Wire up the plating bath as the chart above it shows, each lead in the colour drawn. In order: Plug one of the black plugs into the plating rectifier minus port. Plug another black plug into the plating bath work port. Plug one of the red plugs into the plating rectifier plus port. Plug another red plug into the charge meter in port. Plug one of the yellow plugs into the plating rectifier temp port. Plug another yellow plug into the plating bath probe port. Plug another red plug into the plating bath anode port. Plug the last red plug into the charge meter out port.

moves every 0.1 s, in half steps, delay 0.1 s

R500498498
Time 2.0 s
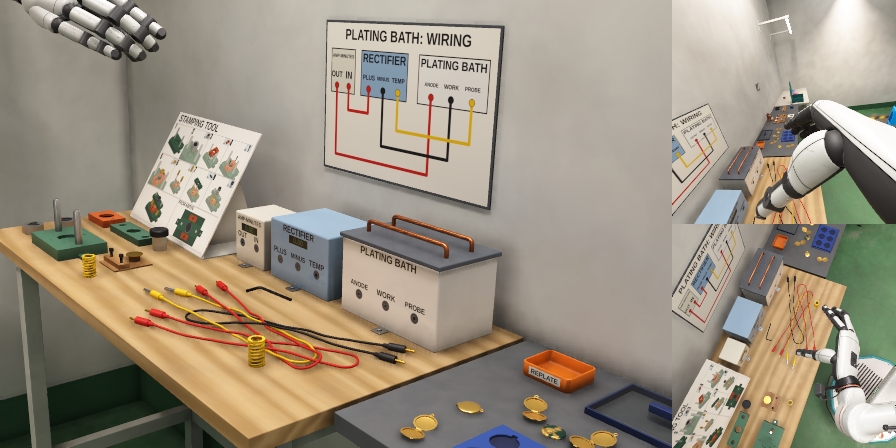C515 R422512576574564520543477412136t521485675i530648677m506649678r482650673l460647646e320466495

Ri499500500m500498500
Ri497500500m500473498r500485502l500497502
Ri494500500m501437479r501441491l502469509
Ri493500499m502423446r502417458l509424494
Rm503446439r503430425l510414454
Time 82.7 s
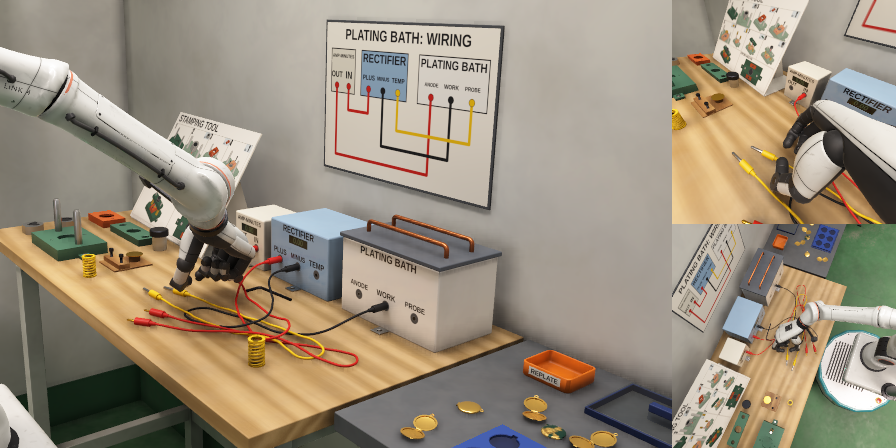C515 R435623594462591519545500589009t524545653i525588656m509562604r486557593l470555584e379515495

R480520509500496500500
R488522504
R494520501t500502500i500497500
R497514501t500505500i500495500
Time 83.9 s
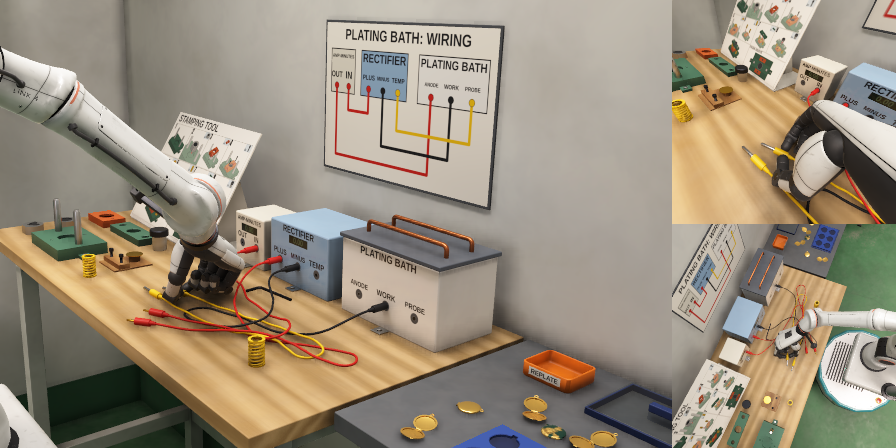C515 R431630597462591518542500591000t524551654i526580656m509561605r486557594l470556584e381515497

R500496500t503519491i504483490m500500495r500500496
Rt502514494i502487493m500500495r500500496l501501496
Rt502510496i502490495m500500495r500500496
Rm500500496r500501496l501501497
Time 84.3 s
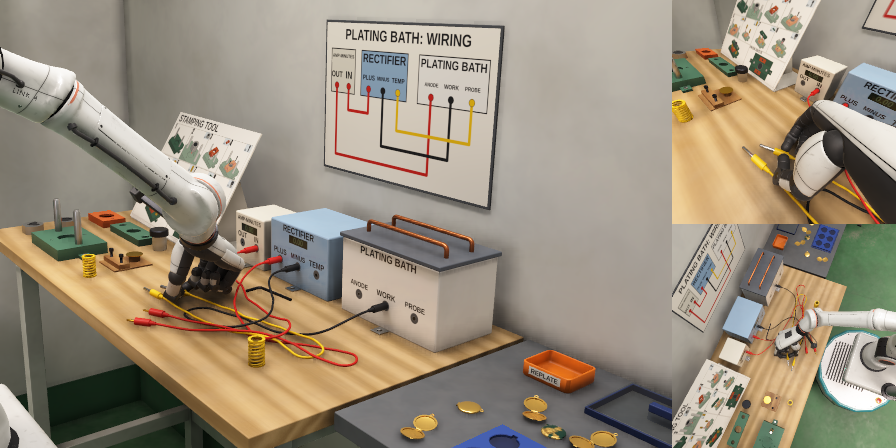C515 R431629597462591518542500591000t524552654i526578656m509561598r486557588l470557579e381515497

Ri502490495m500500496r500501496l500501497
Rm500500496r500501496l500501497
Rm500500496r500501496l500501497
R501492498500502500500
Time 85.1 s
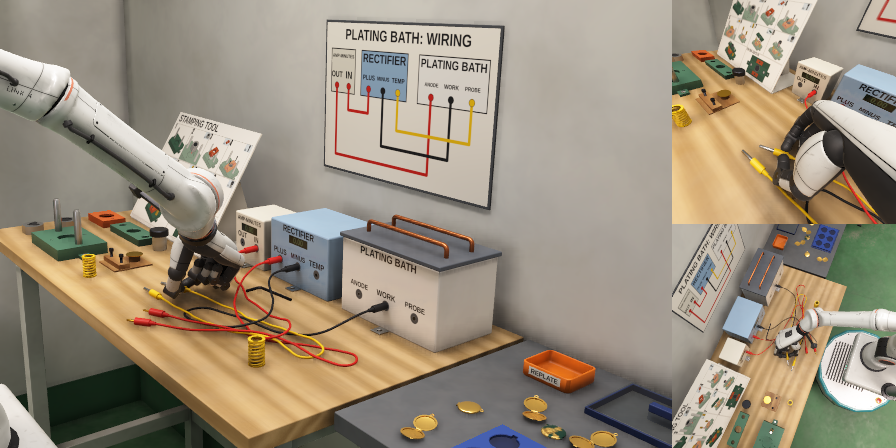C515 R431626597463591520548501587000t524552654i526578656m509563590r486559580l469559573e377515493

R513464494496530500500t502514493i502486492r500502499
R516468493496532500500t503517492i503484491
R520472491494534499500t503519490i504482489
R521474492494536499500t503521489i504480488
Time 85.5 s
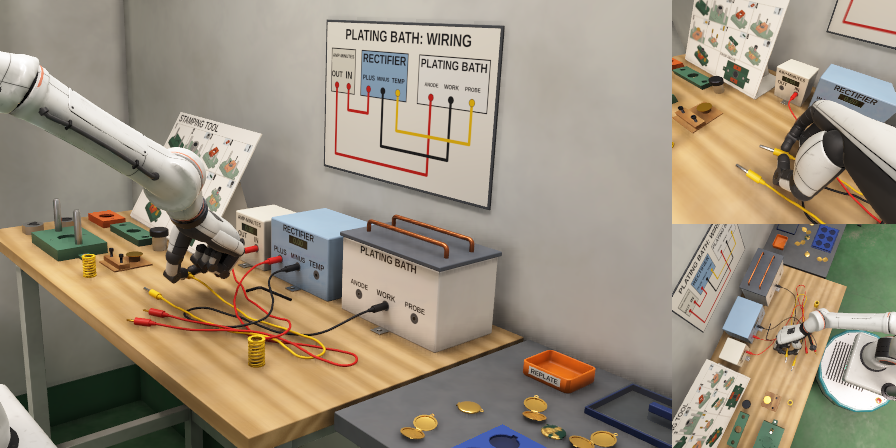C515 R435619596468591525567503574000t524552654i526578656m509564589r486561579l469559572e370515487

R524476491494536499500t504523488i505478486
R527480491492534497500
R529482492492534497500t504523487
R531484491493534500500
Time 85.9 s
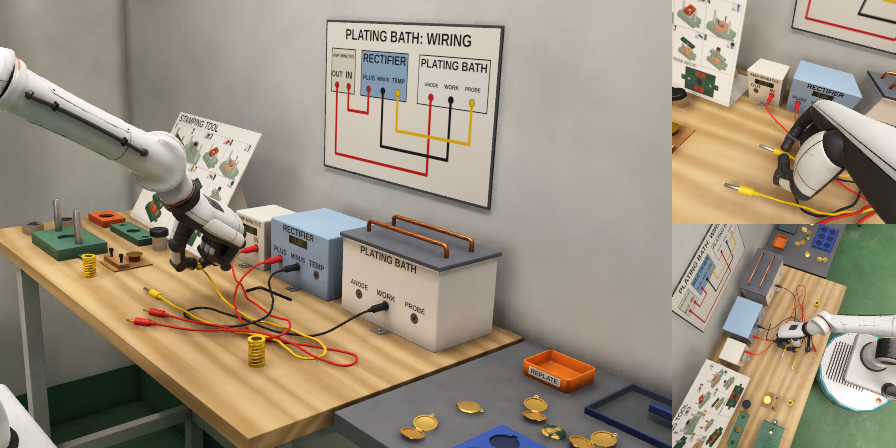C515 R441614594476593529585506553000t524553654i526578656m509564589r486561579l469559572e367515483

R531486491493534500500
R532490489493534500500
R531492491494534501500
R534492490493534503500
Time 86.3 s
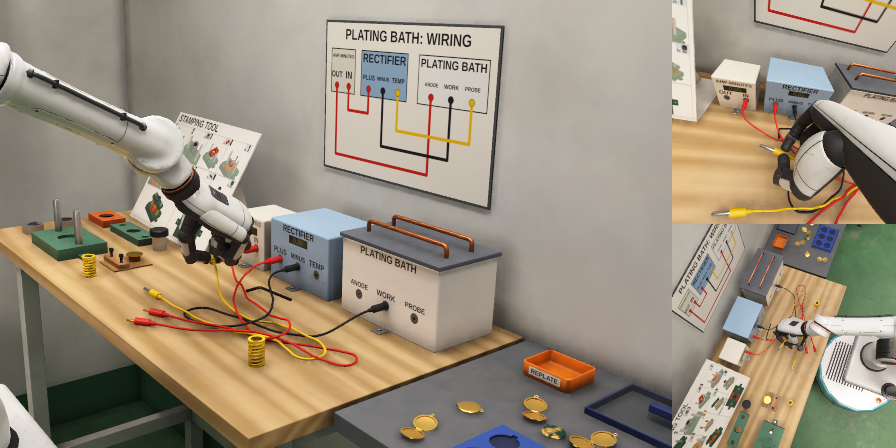C515 R448611592482593531595509529000t524553654i526578656m509564589r486561579l469559572e368515483

R534494490493534503500
R534496490496536502500
R532496489499536502500
R534496490499536502500
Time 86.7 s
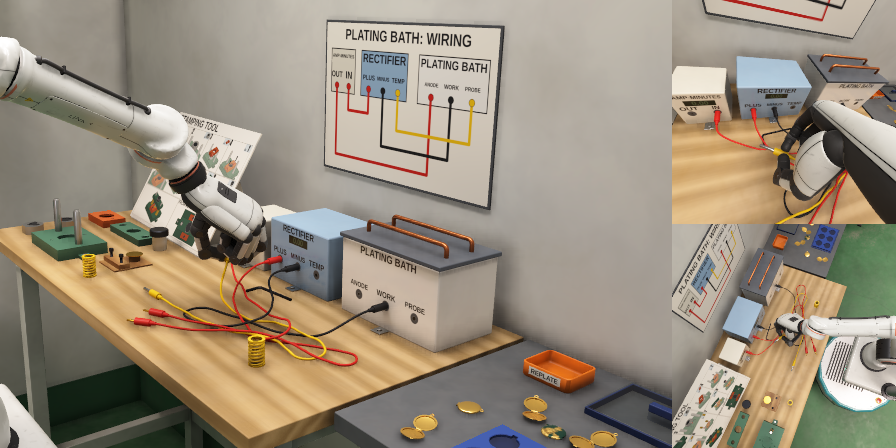C515 R456610591488594533599512502000t524553654i526578656m509564589r486561579l469559572e370515487

R533500492498534503500
R533502492499536502500
R531502491502536501500
R531504491502534501500
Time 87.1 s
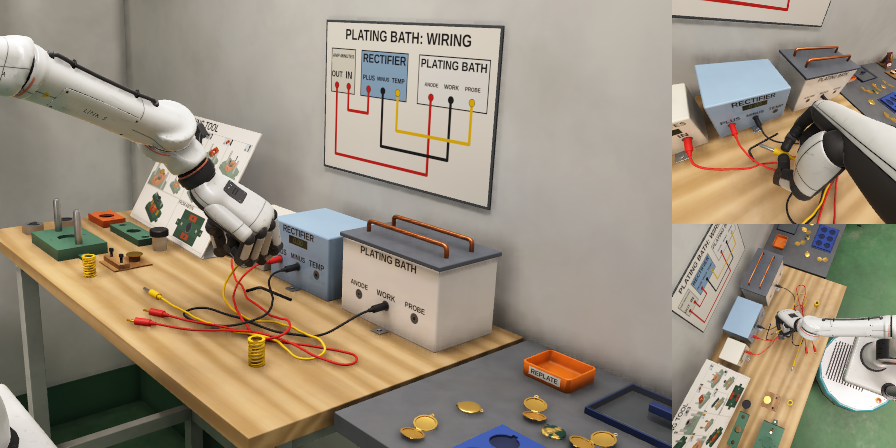C515 R463610589496593536596514476000t524553654i526578656m509564589r486561579l469559572e374515492

R531504491502534501500
R530508493502536501500
R529508495503536499500
R529512495503536499500
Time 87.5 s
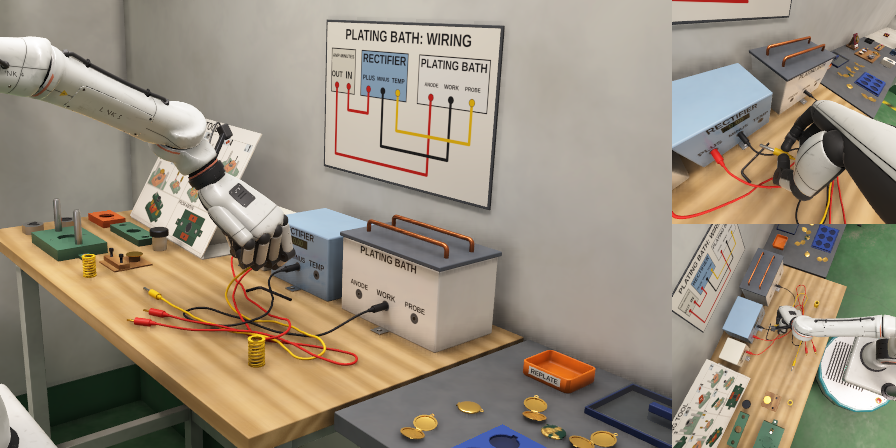C515 R471611588505592538586516451000t524553654i526578656m509564589r486561579l469559572e379515498

R526514495502534501500
R527520498502534501500
R523522500501532498500
R518524502500528500500
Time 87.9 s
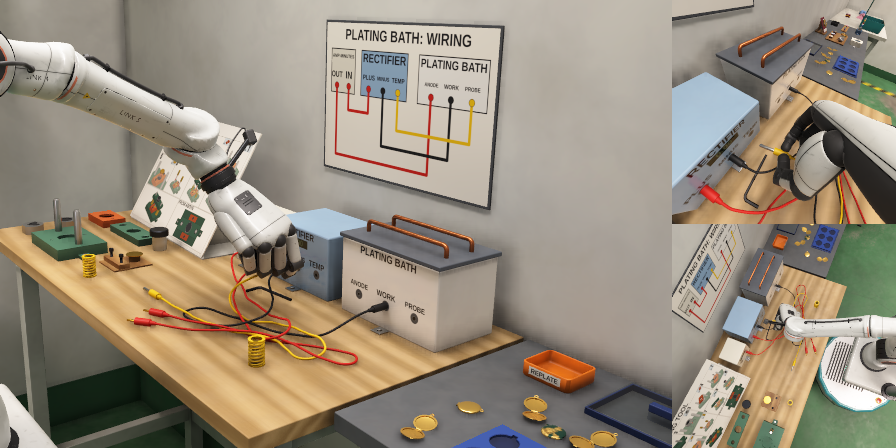C515 R477615587514592538570517431000t524553654i526578656m509564589r486561579l469559572e384517506

R513522501500522500500
R509518501500512500500
R506510499500506500500
R503504499t504521489i505479487
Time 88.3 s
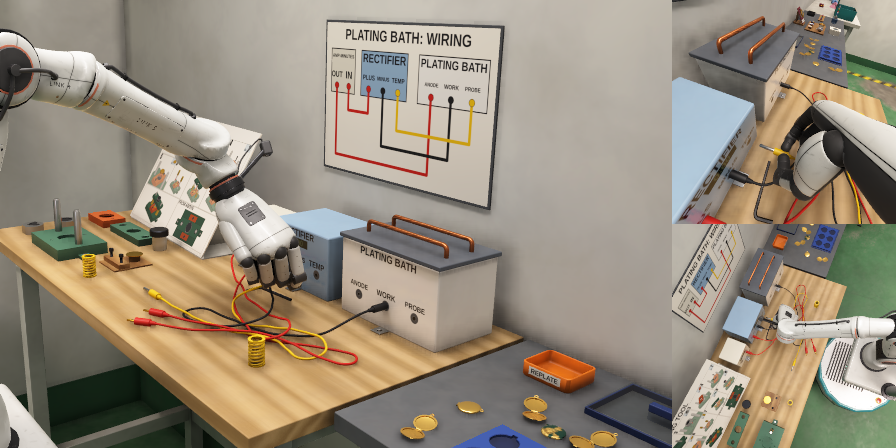C515 R480619588520591535560517422000t524553654i526578656m509564589r486561579l469559572e388519511

R499500497t503517491i504483489m500501499r499501499l500501499
Rt503513494i503487492m500501497r499502498l500501498
Rt502510496i502490494m500501498l500501499
R502498501m500500501r500500499l501500500
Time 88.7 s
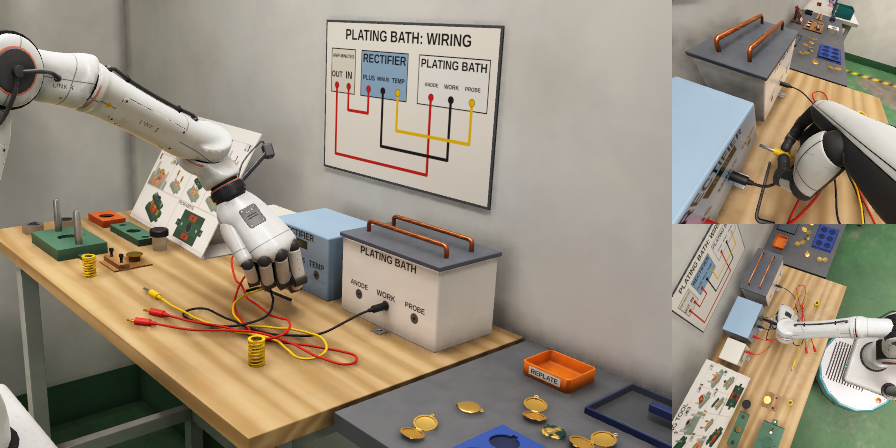C515 R480620588520591535559517421000t524552654i526578656m509565587r485562578l468560571e388519511

R510498506497500505500r500499501
R517498511493500507500
R516498512496500507500
R513498510t502513494i502487493l501499501
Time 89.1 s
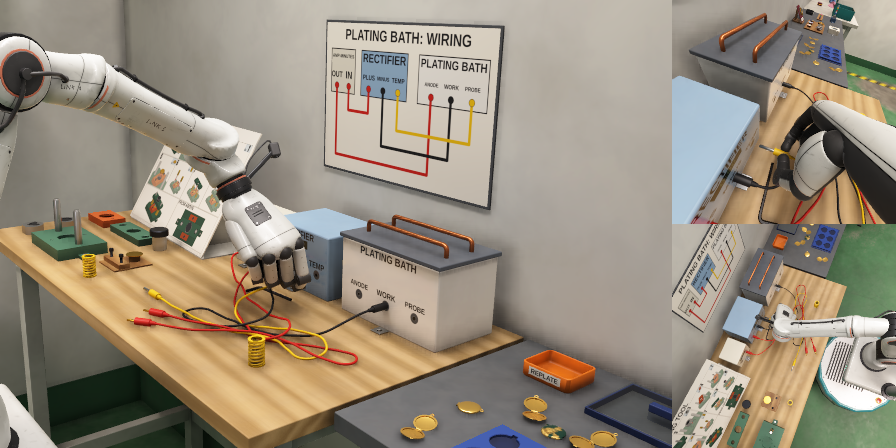C515 R483620590516593532559517421000t524552654i526578656m509565588r485561579l468560571e391521515

R510498506t502515492i503485491
R509498505t502515493
R509496505501500498500t502510495i502490494
R510498506
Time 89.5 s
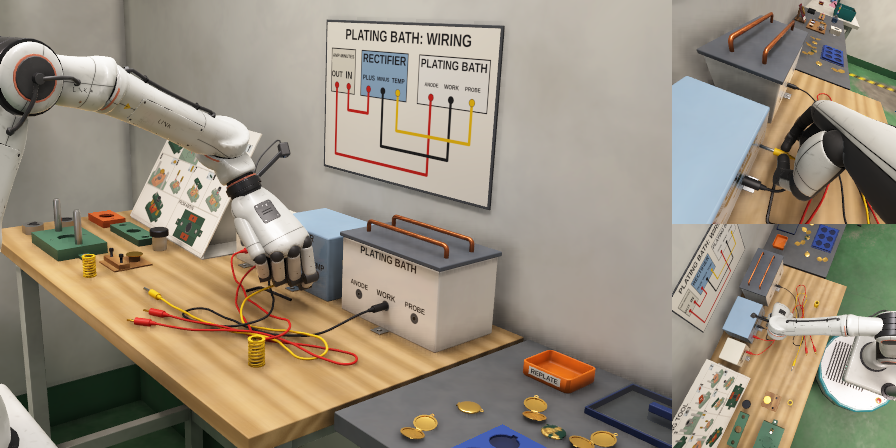C515 R485619592516593532559518421000t524552654i526578656m509565588r485561579l469559572e393522517

R510500506
R509500505
R505496503
Rt503513494i503487492
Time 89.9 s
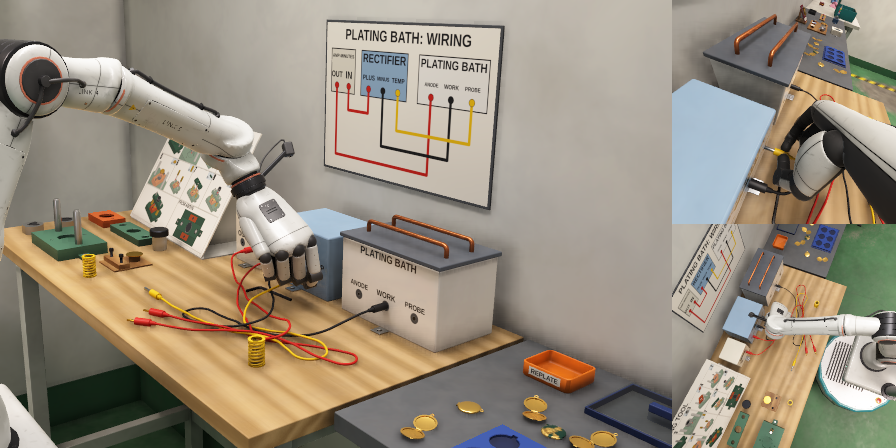C515 R487620593516593532558517421000t524552654i526578656m509565588r485561579l469559572e394523518

R502498501t503515493i503485491m500499501
Rt503517491i503483489
R502498501t504521489i504480487
R507498504t504523488i504478485
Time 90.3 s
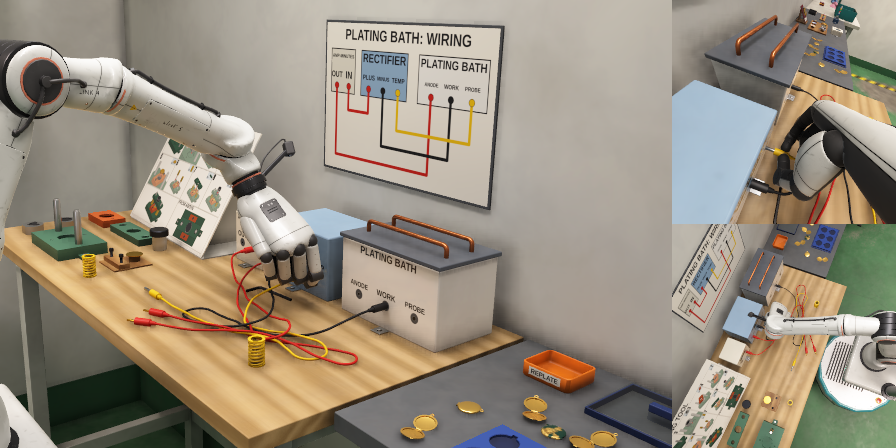C515 R487620593516593532558517421000t524553654i529578657m509564589r485561579l469559572e394523518

R513496510t503517491i501481488
Rt502506498i501494497
R503498502t501499500i501500500
R498498499t501498500i501501500
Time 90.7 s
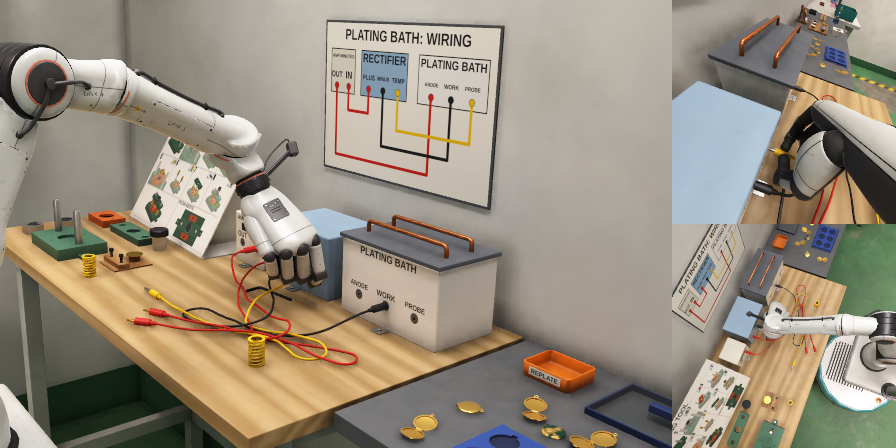C515 R489620594516593532558517421000t523552654i527579657m509564589r485561579l469559572e395523519

R493500493t501498500i501502500
R483502485t501497500i501503500
R478502482t500504499i498497498m499498516r500496514l501496513
R482500484t501511496i499490495m500498512r500496511l502497510
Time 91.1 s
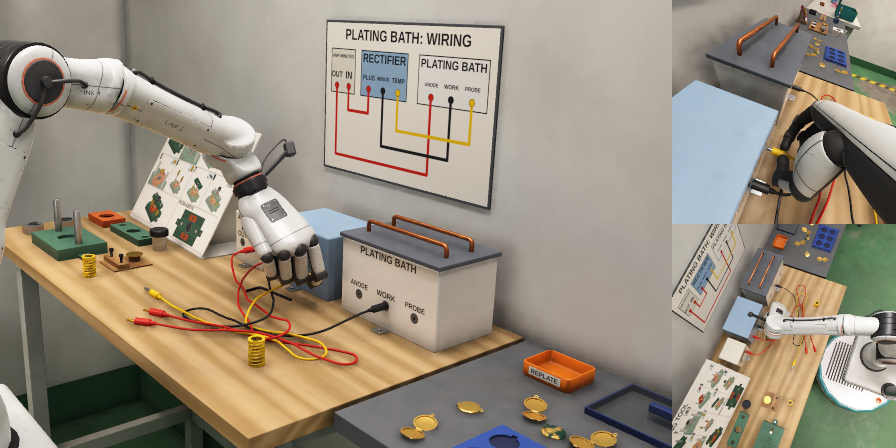C515 R486620593516593532559517421002t525549654i528581657m509563590r485561579l469559572e393522517

R487498487t501514495i500487494m500500503r500499503l501500503
Rm500500495r500501496l501501496
hold
R500500500t501511495i502491496m500500496r500501496l501501497
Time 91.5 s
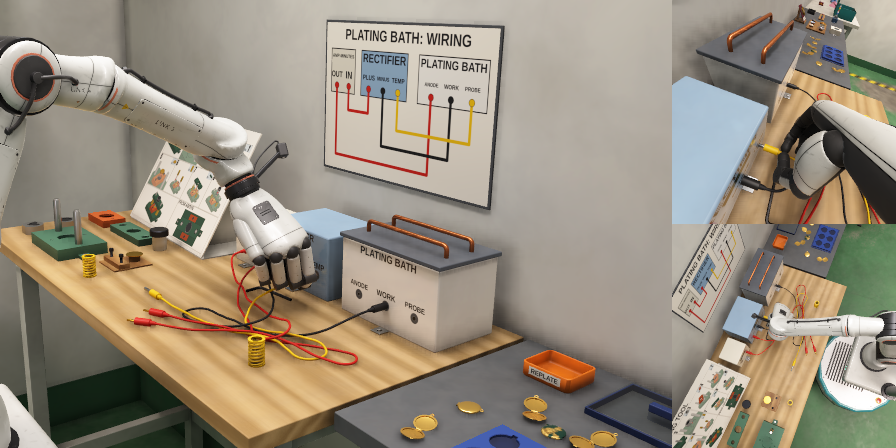C515 R484620591516593533559517421000t525555653i527576655m509562596r486558586l470557578e392521516

Ri502490495m500501496l500501497
R502496501t501512495
R503496502t502513494i502488494m500501499r500501499
R505496503t502514493
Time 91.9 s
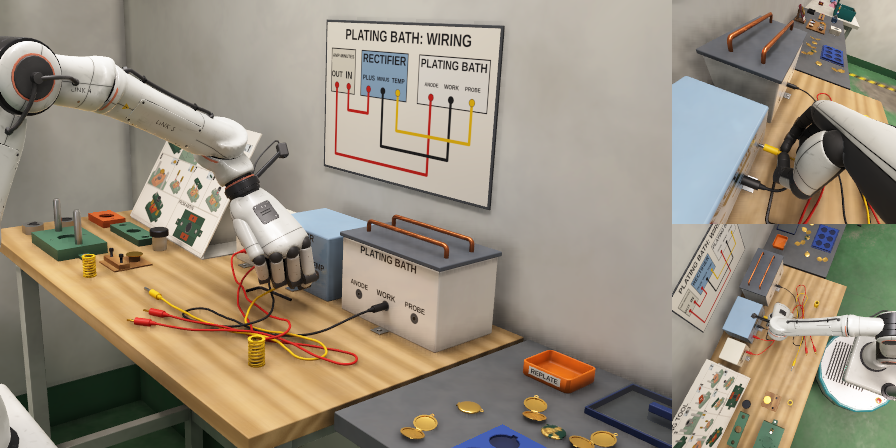C515 R484620591516593532559517421000t524555654i527576655m509562592r486559583l469558575e392521516

R510496506500500500500t502514493i503487493m500500501
R515496509t502515492i503486492l501500501
R519498514t503516492i502484491
R522498518
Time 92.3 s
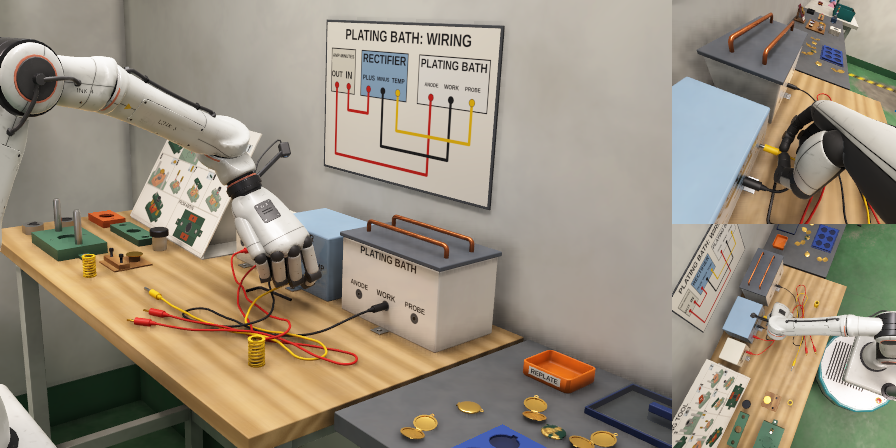C515 R486620592516593532558517420000t524556654i530576657m509563593r486560582l470558575e394522518

R523496519t504517491
R521498515t505517491i502482489m500500499l500500499
R523498516
Rt506518490l500501499
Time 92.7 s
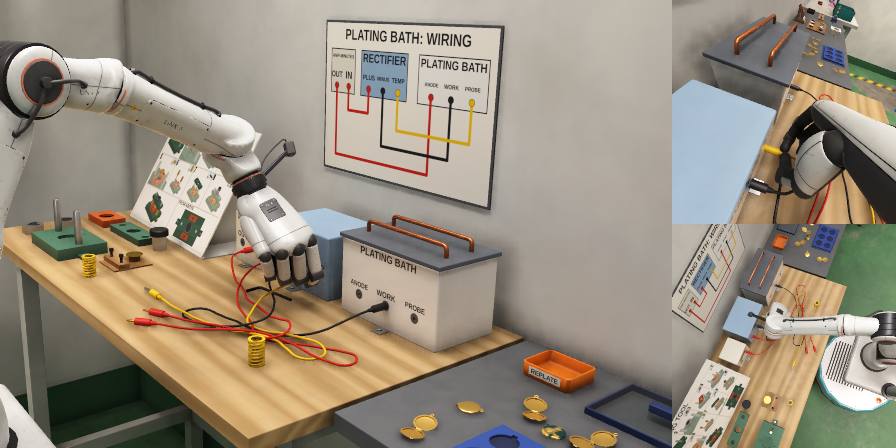C515 R487619593516593532558518420000t521556654i526576656m509563593r486560583l469558575e395523519

hold
Rt506519490i504481489m500501499r500501499
Rt506520489i504480488
hold
R513498510t506517491i503483490m500500498r499501498l500501498
R507500504t506512494i503487493m500501497r499501497
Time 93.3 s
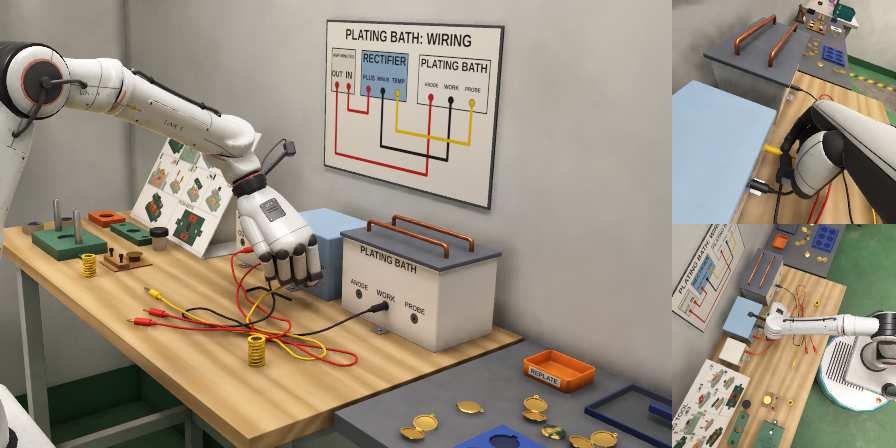C515 R487619593516593532558517420000t521556654i526576656m509564591r486561582l469559574e394523519

R499500497t504509496i501490495
R496498495t503508496i500491495m500500499
R494498494t502504497i499495496m500499504r500499502l501499502
R493498493t502502499i500500499m500497510r500499506l502497507
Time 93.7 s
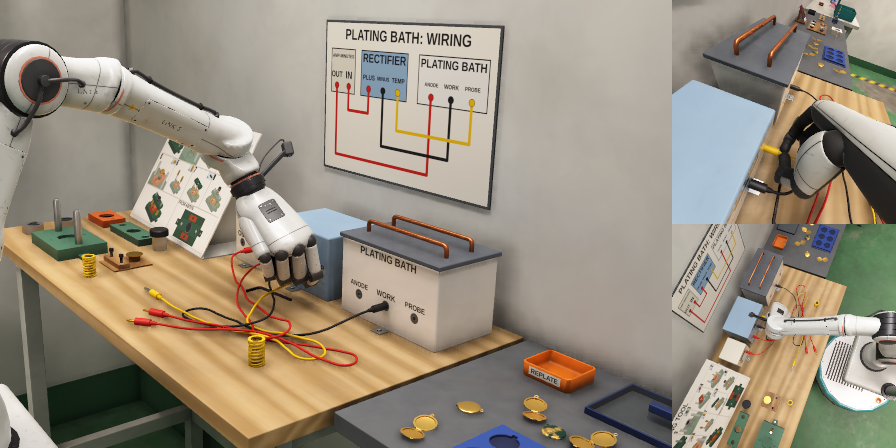C515 R487620593516593532558517421000t523555654i527575656m509564589r485561579l468560572e394522517

R493498493t501493500i499509500m500498509r500497512l501498507
R491496492t500486501i497516501r500498506l500498505
R491494492i498514501m500500503r500499503l500499502
R489492491t500493500m500500503r500500503l500500502
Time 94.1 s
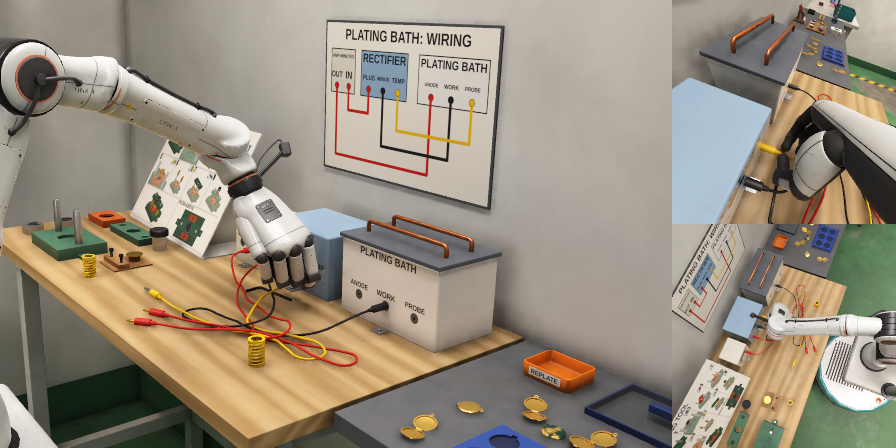C515 R485619591516593532559517421007t524546655i525587656m509562598r486558589l469557580e392521516

R490492489i500501500m500500503r500500503l501500502
R494494491m499500506r500500503l501500502
Rt500501500r500499502l501500502
Rr500499502l501500502
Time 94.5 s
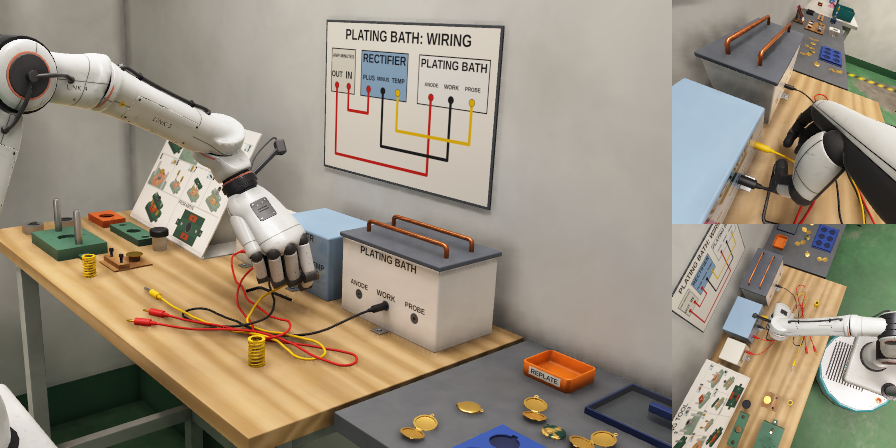C515 R483618590516593532559517421013t524542654i525591657m509561604r486558592l469556582e391521515

R498498499
Rm500501500l501499501
Rl500499501
hold
R499496497
R499490497501500498500
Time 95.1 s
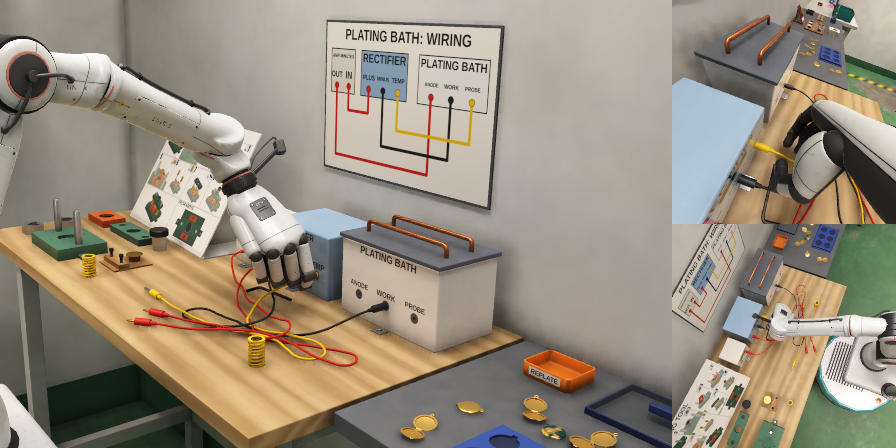C515 R483618590516593532559517421012t524543655i525591657m509562605r486557594l469555584e391521515

R498480496501500494500
R493470496503500488500
R490464494504500482500
R487464490506500475500
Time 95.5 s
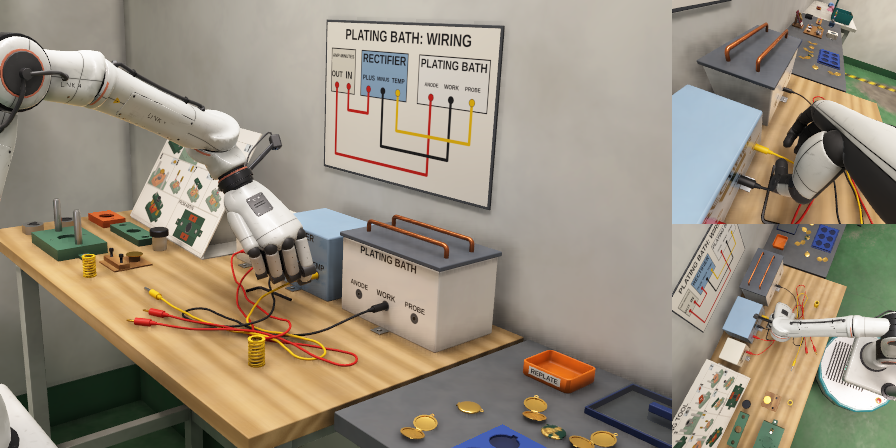C515 R483613590522592534560515421012t524543655i525591657m509562605r486557594l469555584e387519511

R483464485506500471500
R478466482506500468500
R477472481506500471500
R477476481506500475500
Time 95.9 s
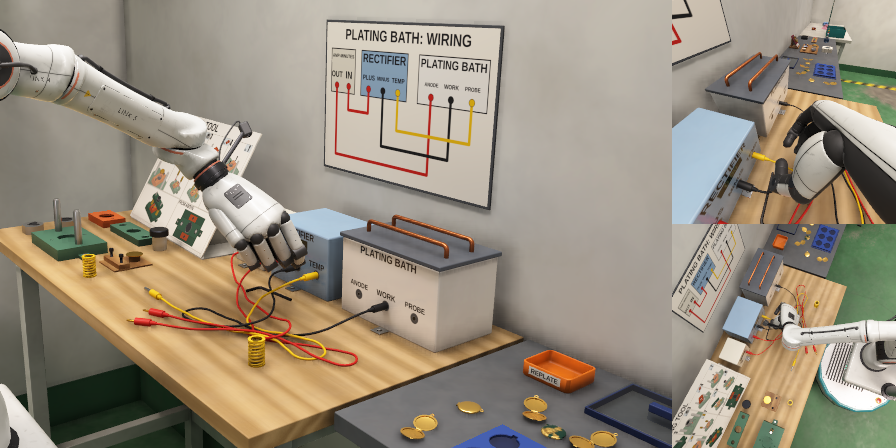C515 R480606587541583538562505422012t524543655i525591657m509562605r486557594l469555584e380516502

R481480481503500483500
R485486486502500489500
R492492490
hold
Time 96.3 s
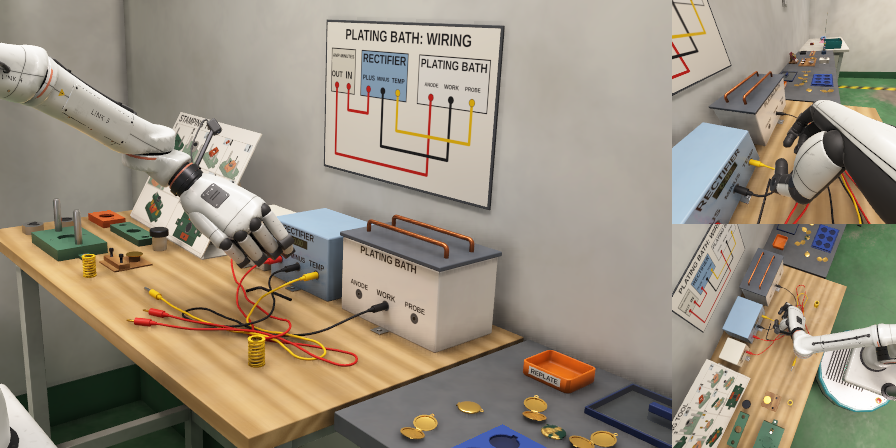C515 R476602584550577540563500422012t524543655i525591657m509562605r486557594l469555584e376515497

hold
hold
B499503500
B497511500
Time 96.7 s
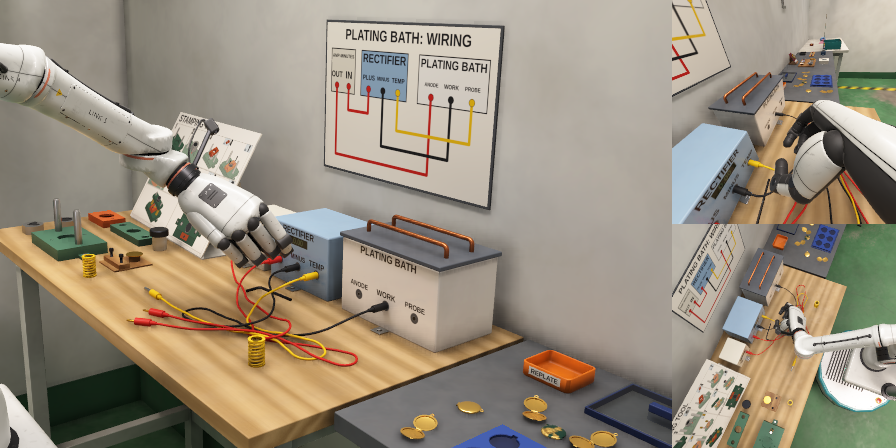C515 R476602584550577540563500422012t524543655i525591657m509562605r486557594l469555584e376515498

B494524500
B490536500
B487546499
B485554499
